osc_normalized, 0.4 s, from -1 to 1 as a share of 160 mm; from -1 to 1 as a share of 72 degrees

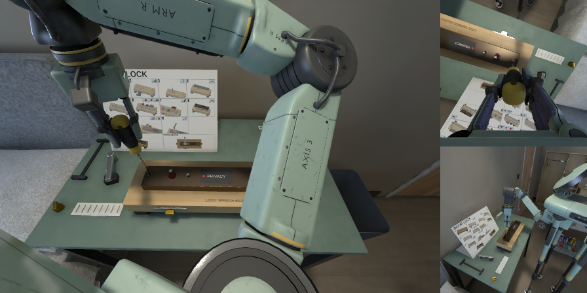R 404 315 279, 0 0 -100, -62 78 0, 31. Base. Head 22 48. Camera 229 29 535, 62 25 -74, 37 -93 0

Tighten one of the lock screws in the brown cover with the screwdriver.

[0.010, -0.001, -0.001, -0.002, 0.005, -0.623, 1.00, 0.000, 0.000, 0.000, 0.000, 0.000]
